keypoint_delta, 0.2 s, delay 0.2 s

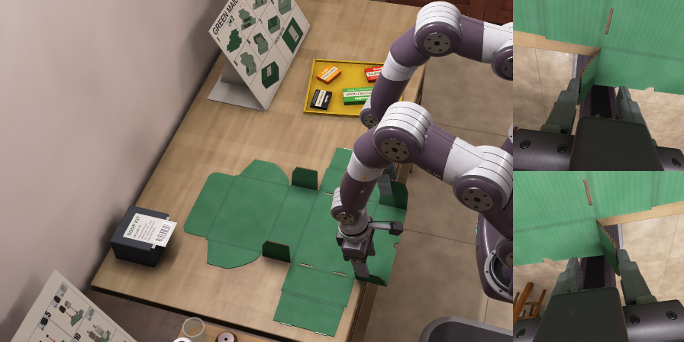R 227 1402 1181, 17 98 -14, 34 8 94, 47. L 147 1402 948, 20 98 2, 32 -8 94, 47. Base. Camera 1489, -6 75 66, 100 7 0

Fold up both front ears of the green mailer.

R491516473486476450490507462 L510517529519476547516506535 B500500500
